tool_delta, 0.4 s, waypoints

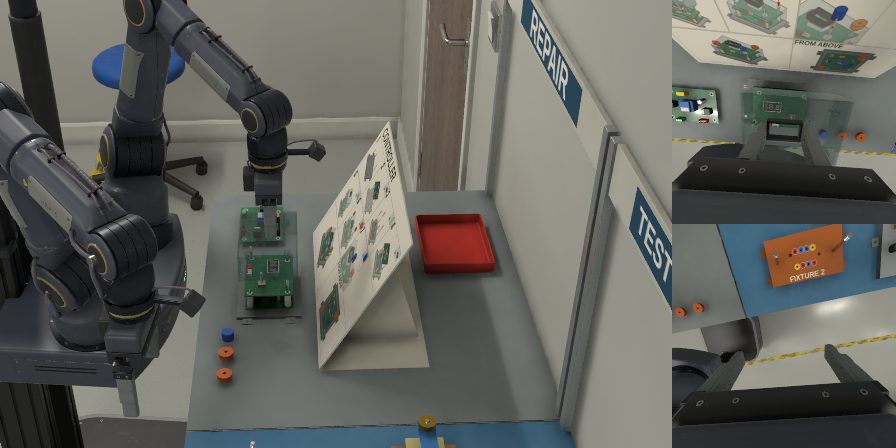R -270 936 1019, 0 100 0, -7 0 -100, 110. L -117 984 1482, 0 100 0, 4 0 -100, 45. Base. Camera 2002, 0 55 83, 100 0 0

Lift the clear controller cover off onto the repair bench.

R500501500 L509634520500500500489 B500500500
